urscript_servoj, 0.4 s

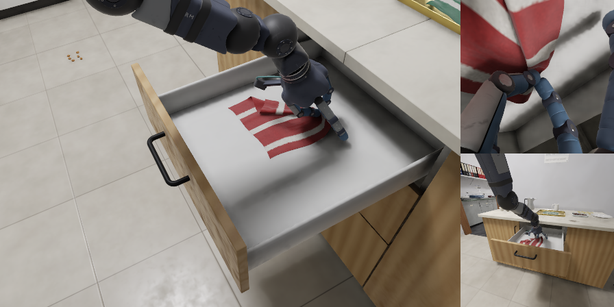R joints 17 11 56 -9 -40 -7, 437 -87 647, 47 -2 -88, 88 -4 47, 0, tips 0 -6 147, 90 0 145, 0 7 147, -89 0 145. Torso joints 402. Base. Camera 23 -529 1204, 25 59 -77, 89 -46 -6
servoj([0.2881, 0.1899, 0.9848, -0.1548, -0.6935, -0.1166])
rq_move(255)
set_thumb([0.000, -0.006, 0.147])
set_index([0.090, 0.000, 0.145])
set_middle([0.000, 0.007, 0.147])
set_ring([-0.089, 0.000, 0.145])
set_torso([0.402])
set_base([0.000, 0.000, 0.0000])

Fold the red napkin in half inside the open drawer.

servoj([0.3163, 0.1969, 0.9686, -0.2005, -0.6870, -0.1310])
set_thumb([0.000, 0.028, 0.119])
set_middle([0.000, -0.037, 0.103])
set_ring([-0.090, 0.000, 0.145])
